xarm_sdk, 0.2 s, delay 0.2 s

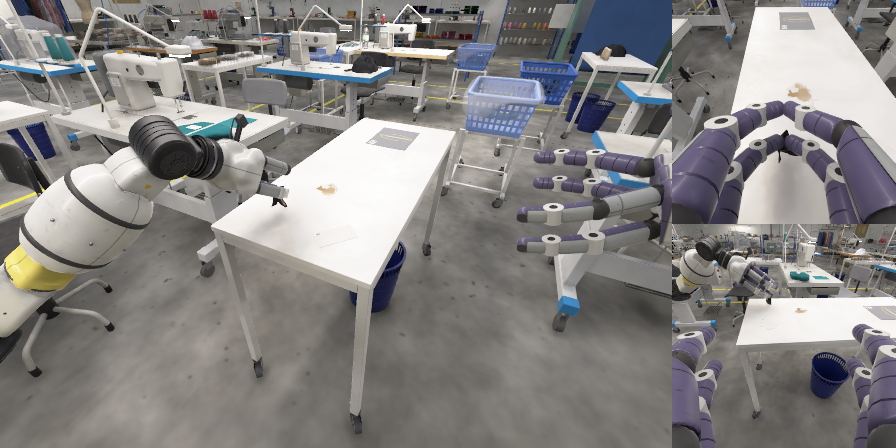R 695 -317 974, 44 85 -30, 89 -45 4, 202, tips 29 -117 235, 29 116 235, -29 116 235, -29 -116 235. L 899 246 872, 76 -34 -56, -41 -91 0, 0, tips 29 9 236, 29 -11 237, -29 -12 236, -29 14 236. Camera 172 9 1265, 80 8 -59, 10 -99 0
right.set_servo_cartesian([695.3, -317.3, 973.8, 171.5, -72.5, 71.3])
right.set_gripper_position(850)
right.move_thumb(29.5, -116.6, 234.6)
right.move_index(29.5, 116.4, 234.7)
right.move_middle(-29.5, 116.4, 234.7)
right.move_ring(-29.5, -116.4, 234.7)
left.set_servo_cartesian([899.0, 246.4, 872.1, -179.8, -56.1, -24.7])
left.set_gripper_position(0)
left.move_thumb(29.5, 8.8, 235.7)
left.move_index(29.5, -10.8, 236.7)
left.move_middle(-29.5, -12.0, 235.7)
left.move_ring(-29.5, 13.8, 235.6)

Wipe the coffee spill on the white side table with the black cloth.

right.set_servo_cartesian([695.2, -317.3, 974.0, 171.5, -72.5, 71.3])
left.set_servo_cartesian([876.5, 261.9, 833.5, -180.1, -55.7, -24.3])
left.move_thumb(29.5, -4.2, 229.7)
left.move_index(29.5, 9.3, 227.7)
left.move_middle(-29.5, 5.3, 227.9)
left.move_ring(-29.5, -3.1, 228.6)
